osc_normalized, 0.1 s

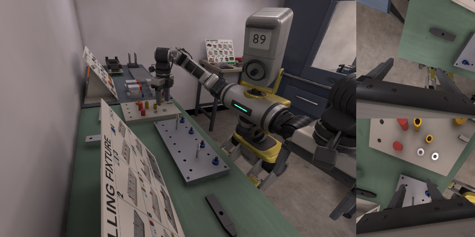R 390 -228 102, -1 1 -100, -87 -48 0, 54. L 336 391 154, 0 0 -100, 0 -100 0, 110. Base. Camera 702 474 449, -43 -75 -50, -88 47 6

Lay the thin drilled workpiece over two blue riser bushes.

[0.106, -0.095, 0.000, 0.001, 0.001, -0.097, -0.07, 0.000, 0.000, 0.000, 0.000, 0.000, 0.000, -1.00, 0.000, 0.000, 0.000]
